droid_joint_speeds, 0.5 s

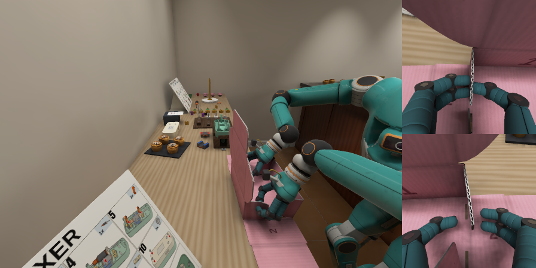R joints 86 54 -80 115 -154 74 1, 575 -112 19, 71 4 -70, 5 -100 0, 36, tips 0 -27 130, 12 26 131, -12 26 130. L joints 89 55 -71 111 -133 78 -8, 573 124 41, 54 0 -84, 2 -100 1, 0, tips 0 10 128, 12 -5 130, -12 -5 131. Torso joints 420. Base. Camera 724 537 479, 4 -91 -40, -100 -3 -3

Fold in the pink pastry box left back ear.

[-0.01, -0.02, 0.00, -0.04, -0.03, -0.02, 0.00, 0.71, 0.000, 0.000, 0.000, 0.000, 0.000, 0.000, 0.000, 0.000, 0.000, 0.00, 0.00, 0.00, 0.00, 0.00, 0.00, 0.00, 1.00, 0.000, 0.000, 0.000, 0.000, 0.000, 0.000, 0.000, 0.000, 0.000, 0.000, 0.000, 0.000, 0.000]
